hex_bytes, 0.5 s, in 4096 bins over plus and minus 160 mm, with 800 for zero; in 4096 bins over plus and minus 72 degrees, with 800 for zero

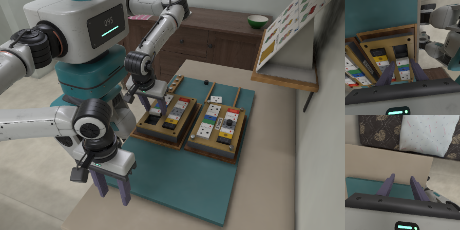R -149 558 348, 0 100 0, -93 0 37, 56. L -63 569 717, 14 92 35, -93 0 37, 56. Base. Camera 658, 0 64 77, 100 0 0

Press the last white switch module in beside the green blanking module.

8008008008008008009077C98027817FD81D80190B800800800
